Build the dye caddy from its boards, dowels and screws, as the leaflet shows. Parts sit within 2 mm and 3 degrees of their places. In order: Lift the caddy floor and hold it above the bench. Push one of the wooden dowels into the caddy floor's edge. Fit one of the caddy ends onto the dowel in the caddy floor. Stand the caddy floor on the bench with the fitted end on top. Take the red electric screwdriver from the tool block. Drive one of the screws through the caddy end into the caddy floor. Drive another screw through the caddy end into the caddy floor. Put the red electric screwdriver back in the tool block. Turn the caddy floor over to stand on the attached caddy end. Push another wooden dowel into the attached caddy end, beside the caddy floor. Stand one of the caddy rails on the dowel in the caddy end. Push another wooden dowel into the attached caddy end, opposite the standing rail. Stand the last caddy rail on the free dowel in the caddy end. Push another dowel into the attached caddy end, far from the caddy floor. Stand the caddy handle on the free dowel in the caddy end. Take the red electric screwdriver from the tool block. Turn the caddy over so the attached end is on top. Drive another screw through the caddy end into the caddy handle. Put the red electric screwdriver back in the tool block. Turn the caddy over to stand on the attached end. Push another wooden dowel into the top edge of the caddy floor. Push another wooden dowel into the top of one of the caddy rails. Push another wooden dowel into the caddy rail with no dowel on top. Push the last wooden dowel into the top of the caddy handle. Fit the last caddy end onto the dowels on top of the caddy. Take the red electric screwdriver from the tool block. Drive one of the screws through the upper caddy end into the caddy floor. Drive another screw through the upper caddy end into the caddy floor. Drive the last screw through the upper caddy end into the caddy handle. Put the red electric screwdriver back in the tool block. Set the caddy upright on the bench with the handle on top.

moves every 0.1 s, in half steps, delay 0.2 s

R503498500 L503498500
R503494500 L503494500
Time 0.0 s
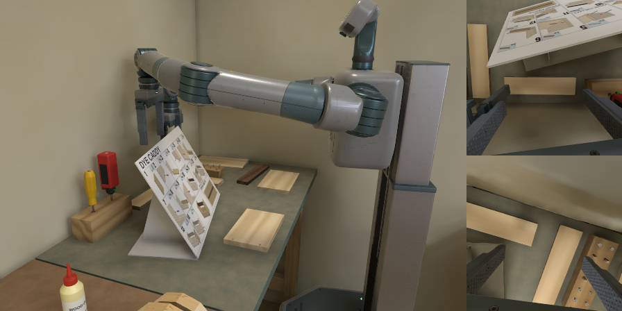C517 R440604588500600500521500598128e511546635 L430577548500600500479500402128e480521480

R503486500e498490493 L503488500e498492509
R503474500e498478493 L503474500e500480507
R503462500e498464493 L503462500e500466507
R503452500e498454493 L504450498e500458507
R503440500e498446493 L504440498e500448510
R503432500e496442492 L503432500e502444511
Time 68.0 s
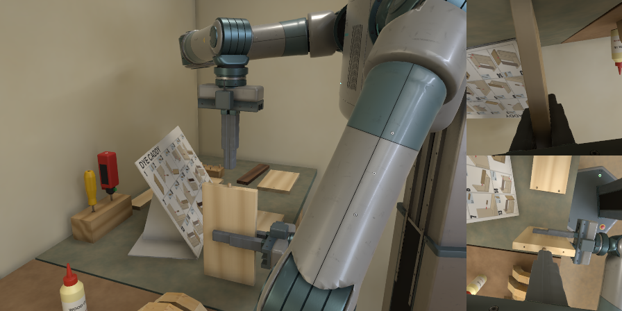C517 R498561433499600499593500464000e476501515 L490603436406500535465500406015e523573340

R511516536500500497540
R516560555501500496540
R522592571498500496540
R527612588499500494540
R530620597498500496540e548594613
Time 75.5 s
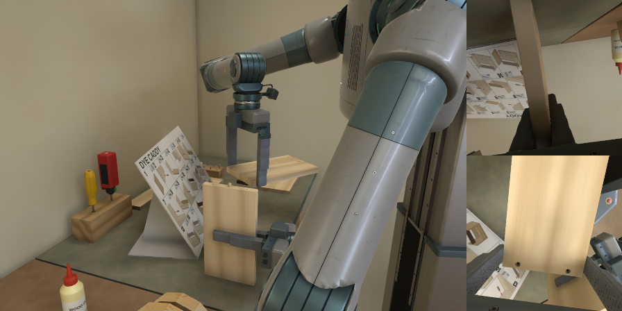C517 R508577461500600499545500411127e489521544 L490603436406500535465500406015e523573340

R487434450501578498500e469434444
R486452449500580500500e474434448
R484468448500580500500e479448452
R484482448500580500500
R486490449498578499500
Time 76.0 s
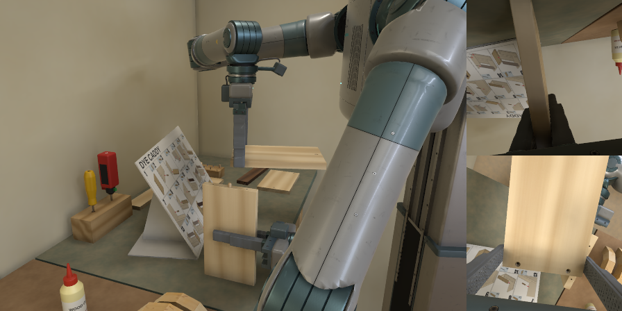C517 R504562450499600500486500401127e480504532 L490603436406500535465500406015e523573340

R486496449498578499500
R484498451498578499500
R484500451500578500500
R486500452500578500500
R488500453498578499500
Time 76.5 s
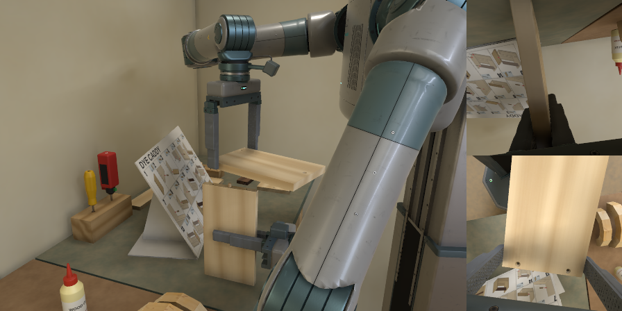C517 R500560439500600500432500427127e477501520 L490603436406500535465500406015e523572340

R489498454498578499500
R490498457497578500500
R489498462497578500500
R491500466497578500500
R492500471497574500500
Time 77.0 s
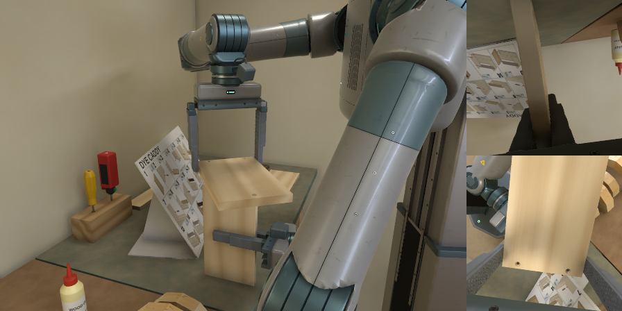C517 R497561429500600501402500479128e476503510 L490603436406500535465500406015e523572340

R495500476497564500500
R496500485497550500500
R500504490497534500500
R501504496497520500500
hold
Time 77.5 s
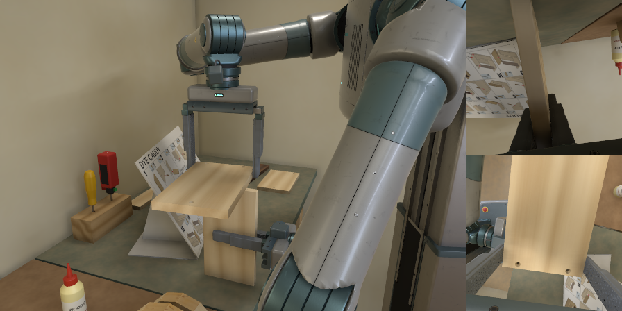C517 R495562423500600501404500529128e476505504 L490603436406500535465500406015e523572340

hold
R502498501
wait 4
R503496502
hold
hold
R508502513
R511510526499502502500
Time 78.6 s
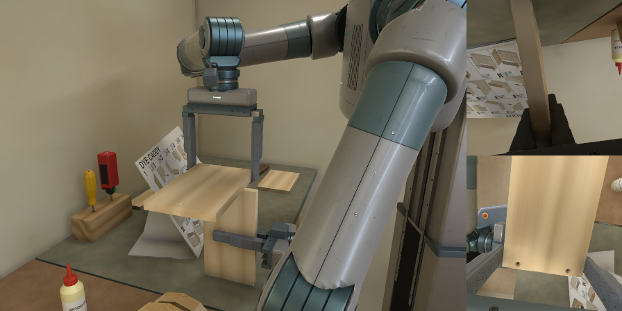C517 R494563422500600500406500534128e476506504 L490603436406500535465500406015e523572340

R516518539
R518522543
R513526532
R508528519498500499500
R505526506
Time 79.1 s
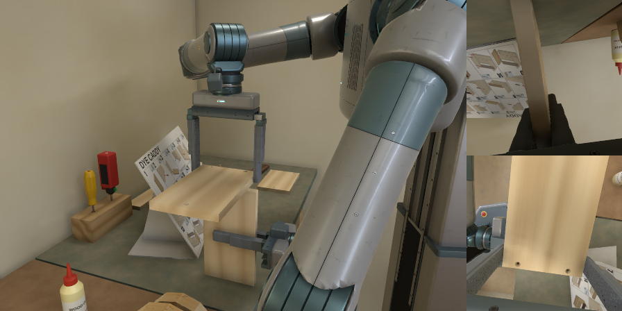C517 R496566428500600500406500535128e477508509 L490603436406500535465500406015e523572340

R502520501
R503516500
R502512501
R503508502
hold
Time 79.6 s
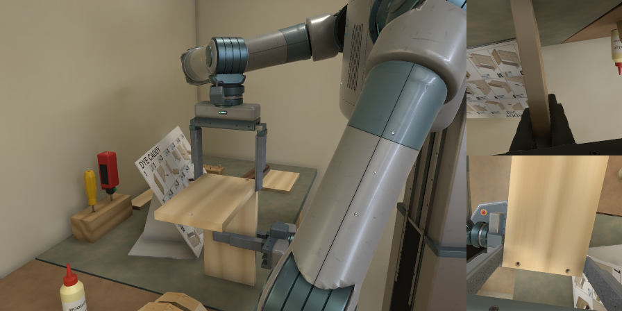C517 R497571430500600500406500535128e478512512 L490603436406500535465500406015e523572340

hold
hold
R502506501
R502512501
R503516502
R503518502
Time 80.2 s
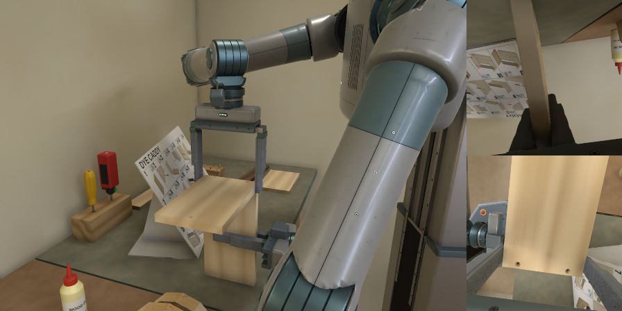C517 R497572430500600500406500535128e478513512 L490603436406500535465500406015e523572340

hold
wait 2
R503506502
R503500502500500500510
R503498502
hold
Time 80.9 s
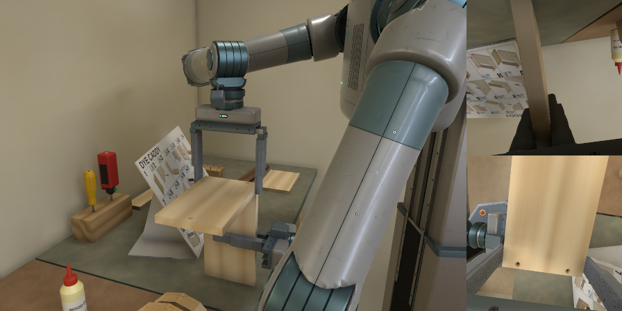C517 R497573430500600500406500535128e478513512 L490603436406500535465500406015e523572340

hold
R503496502
R503488502
R504476501
R504466501
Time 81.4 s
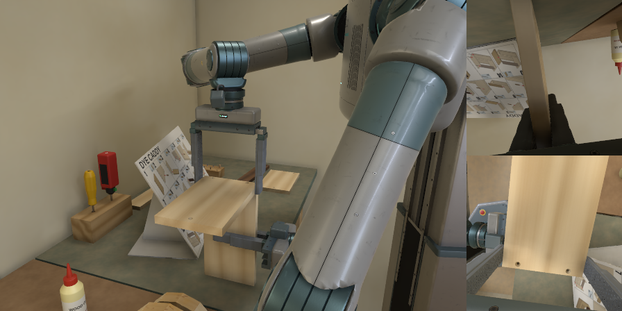C517 R497573430500600500406500535128e478513512 L490603436406500535465500406015e523573340

R502456501
R500442503500502500500e490454503
R495436506500504500500e487426510
R486444515500512500500e490428520
R472458527500522500500
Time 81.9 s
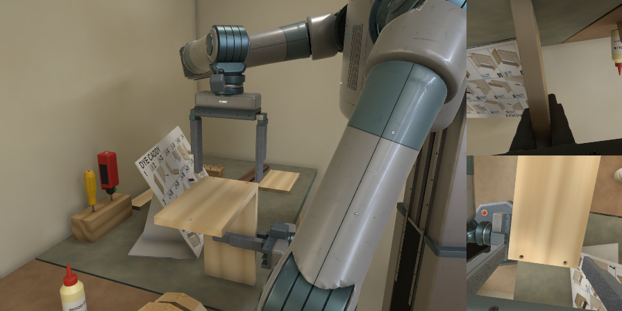C517 R497564430500600500407500536128e477508511 L490603436406500535465501406015e523572340

R446474549500538500500
R419482572500550500460
R397490591500558500460
R387496601500558500460
R382500604500556503464
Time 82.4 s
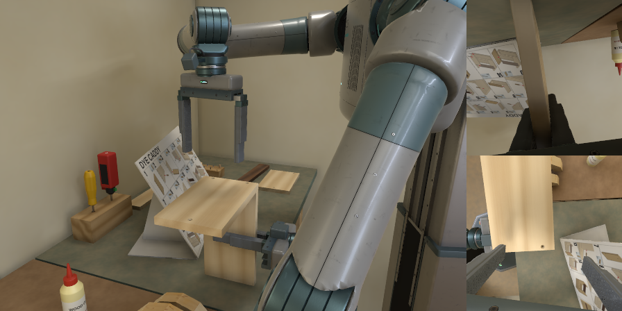C517 R486557439500600500418500557113e477498520 L490603436406500535465501406015e523573340

R379502605500552503500
R378506603500550503500
R379508602502550501500
R381510603502548501500
R381508603500548503500e517494540 L502498501
